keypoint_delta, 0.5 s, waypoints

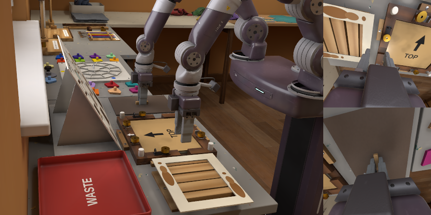R -42 529 1382, 0 100 0, -28 0 96, 11. L 88 456 952, 1 100 1, -29 0 96, 41. Base. Camera 549, 2 37 93, 100 -6 0

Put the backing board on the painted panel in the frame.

R501466494498499511503499489 L471500492483500482519499516 B500500500
